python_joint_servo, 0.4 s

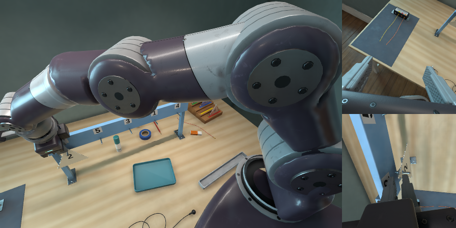R joints -21 38 56 28 -23 47 154, 603 -50 235, 32 -19 -93, -81 45 -37, 14. L joints 51 -7 44 137 113 43 9, 322 293 315, 70 -12 -70, -16 -99 1, 94. Torso joints 871. Base. Camera 151 48 665, 39 -65 -65, -84 -54 4
right.servo_j([-0.365, 0.660, 0.976, 0.481, -0.405, 0.818, 2.689])
right.gripper.move(0.014)
left.servo_j([0.896, -0.130, 0.774, 2.390, 1.977, 0.747, 0.155])
left.gripper.move(0.094)
torso.move(0.871)
base.move(0.000, 0.000, 0.000)

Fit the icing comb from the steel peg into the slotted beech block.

right.servo_j([-0.364, 0.698, 0.987, 0.453, -0.414, 0.798, 2.701])
left.servo_j([0.895, -0.123, 0.766, 2.394, 1.979, 0.748, 0.152])
